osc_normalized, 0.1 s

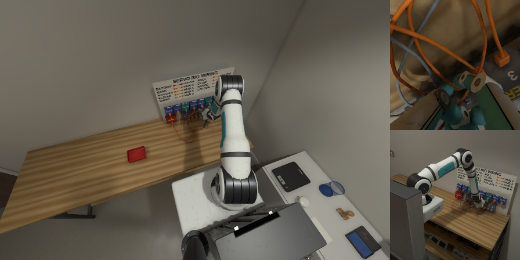R 712 -169 54, 66 0 -76, 76 0 66, 35, tips 0 28 100, 9 -2 147, 16 19 107, -16 17 107, -10 -2 147. Camera 10 162 950, 53 -18 -83, -33 -95 0

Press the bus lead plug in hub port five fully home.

[0.000, 0.000, 0.000, 0.000, 0.000, 0.000, 0.56, 0.000, 0.000, 0.000, 0.004, -0.007, -0.003, 0.000, 0.000, 0.000, 0.000, 0.000, 0.000, 0.003, -0.009, 0.000]
